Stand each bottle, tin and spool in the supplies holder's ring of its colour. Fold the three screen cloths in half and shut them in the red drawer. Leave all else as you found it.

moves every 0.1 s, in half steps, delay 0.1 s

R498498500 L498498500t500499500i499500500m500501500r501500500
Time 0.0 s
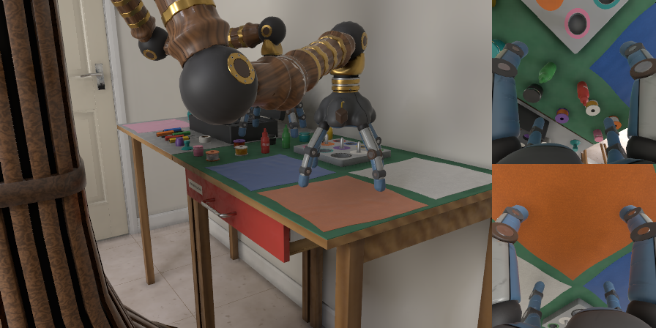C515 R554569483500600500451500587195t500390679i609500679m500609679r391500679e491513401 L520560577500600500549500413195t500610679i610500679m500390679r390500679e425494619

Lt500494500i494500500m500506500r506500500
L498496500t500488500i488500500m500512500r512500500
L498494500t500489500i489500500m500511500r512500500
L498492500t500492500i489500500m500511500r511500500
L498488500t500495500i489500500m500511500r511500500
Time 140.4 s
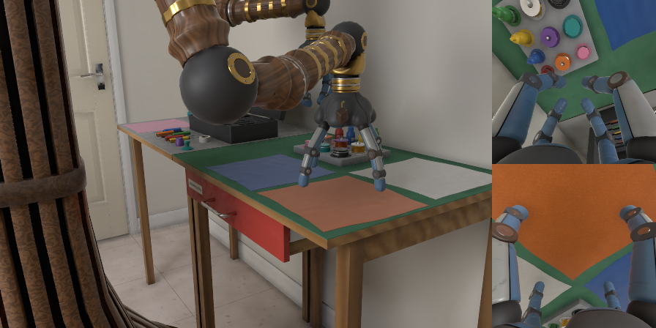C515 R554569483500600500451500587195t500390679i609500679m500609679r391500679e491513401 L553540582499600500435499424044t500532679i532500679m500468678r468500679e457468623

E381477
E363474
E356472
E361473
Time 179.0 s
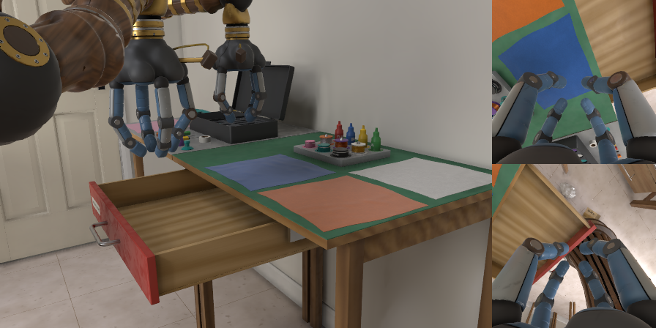C515 R461540435500600499413500451034t500474679i527501679m500527679r473500679e451506338 L496540518500600500435500424044t500532679i532500679m500468678r468500679e403467557

B512475506
B517466508
B521459510
B524453512
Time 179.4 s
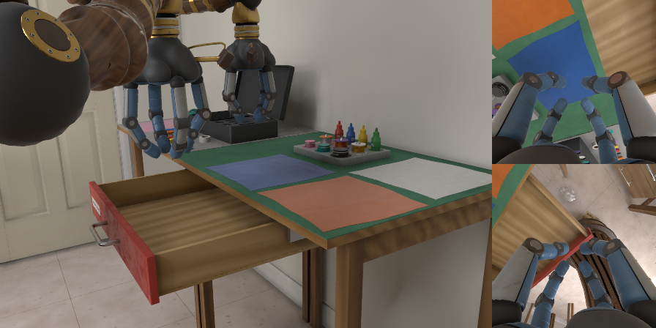C515 R470540431500600499414500449034t500474679i527501679m500527679r473500679e461506332 L504540513500600500436500423044t500532679i532500679m500468678r468500679e410467551

B526448513
B528444514
B529441514
R504504499 B529440514
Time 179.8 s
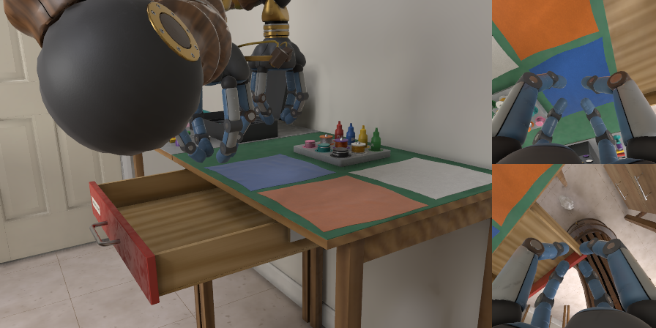C515 R490540421500600499416500446034t500474679i527501679m500527679r473500679e486506323 L521540506500600500439500421044t500532679i532500679m500468678r468500679e426467540

B529441514
B529443514
B527446513
B523452512
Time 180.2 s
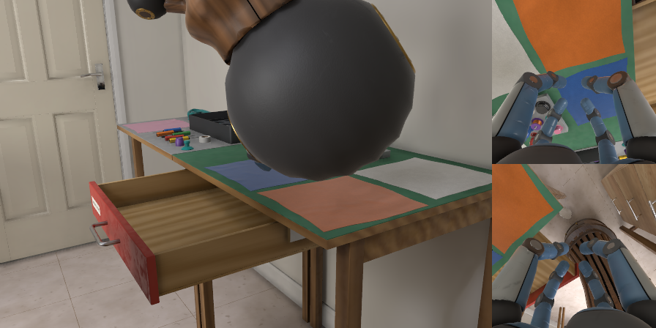C515 R514541411499600500418499443034t500474679i527501679m500527679r473500679e514506314 L542541497499600500442499418044t500532679i532500679m500468678r468500679e443467527

B520458510
B517465508
B513473506
B509482504
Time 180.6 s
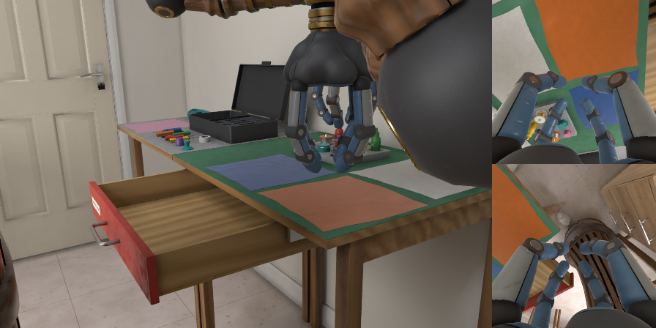C515 R533541404500600500420500440034t500474679i527501679m500527679r473500679e535506307 L557540490499600500445500416044t500532679i532500679m500468678r468500679e456467519

B505491502
hold
hold
hold
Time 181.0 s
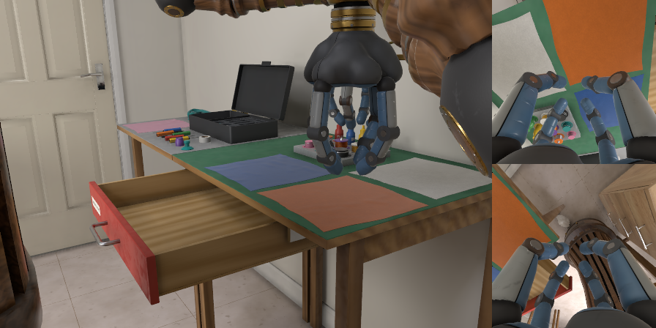C515 R538541402500600499420499439034t500474679i527501679m500527679r473500679e540506305 L562541489499600500446499416044t500532679i532500679m500468678r468500679e460467516

hold
hold
hold
hold
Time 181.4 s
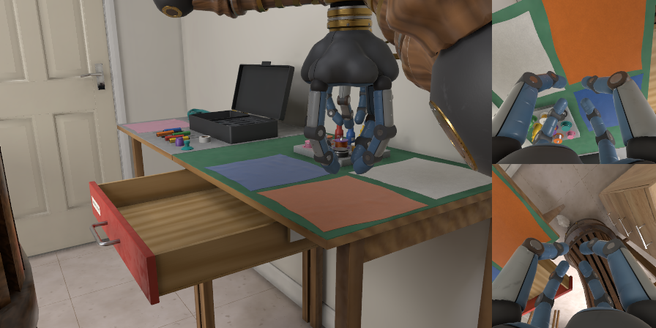C515 R537541403500600499420500439034t500474679i527501679m500527679r473500679e540506305 L561541489499600500446499416044t500532679i532500679m500468678r468500679e461467516

hold
hold
L489498499t500501500i501500500m500498500r499500500
L479498497500502500500r498500500
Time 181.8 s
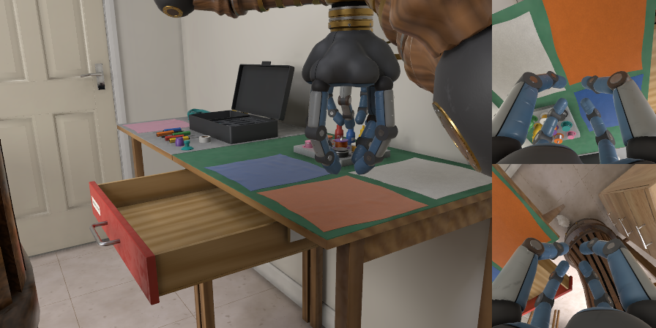C515 R537541403500600499420500439034t500474679i527501679m500527679r473500679e540506305 L561540489499600500446499416044t500532679i532500679m500468678r468500679e461467516

L466498494500514500500t500501500
L458498493500528500500t500501500
L454498494500534500500
L452500493500534500500e466494518
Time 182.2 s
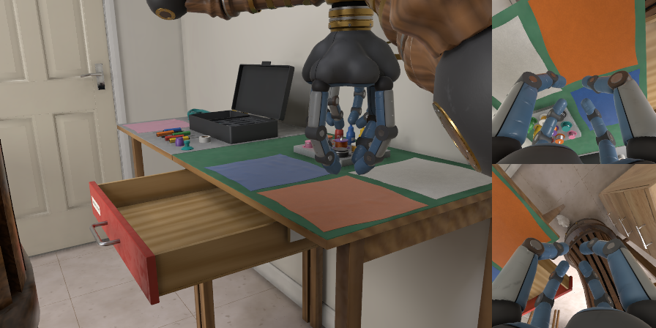C515 R537541403500600499420499439034t500474679i527501679m500527679r473500679e540506305 L556540488499600500440500420047t500533679i533500679m500467679r467500679e455469519

L452498493500534500500e467492520
L452498493500536500500e466494518
L452500493498536501500e466494515
L455498493498530501500e469494513
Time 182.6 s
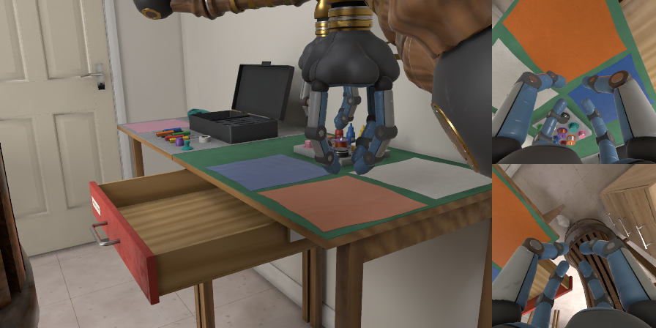C515 R537541403500600499420500439034t500474679i527501679m500527679r473500679e540506305 L546540487500600501421501439048t500534679i533500679m500466679r466500679e446468523

L464498494498518501500e476498509
L475500495e485500504
L487498497
L496498498
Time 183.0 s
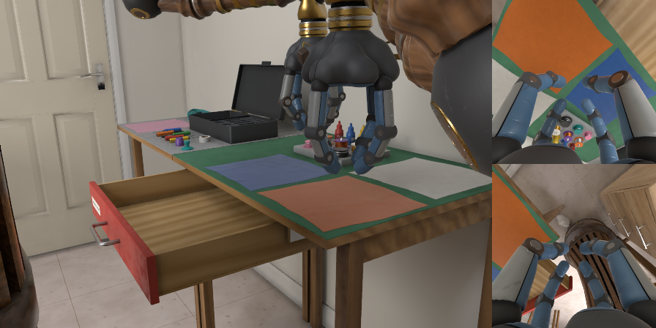C515 R537541403500600499420500439034t500474679i527501679m500527679r473500679e540506305 L537541486500600500411500455048t500534679i533500679m500466679r466500679e440467525

hold
hold
hold
hold
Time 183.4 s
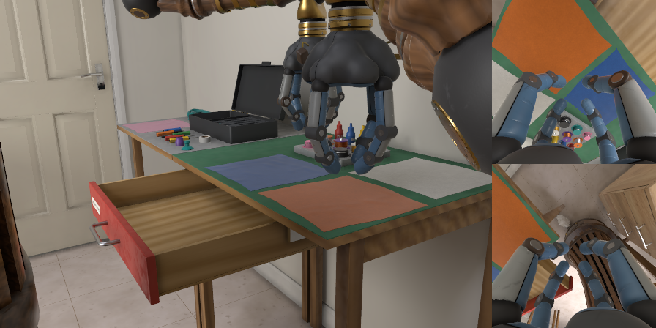C515 R537541403500600499420500439034t500474679i527501679m500527679r473500679e540506305 L537541486500600500411500455048t500534679i533500679m500466679r466500679e440467525

L499498498
L500498497
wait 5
R497500497
R496502495
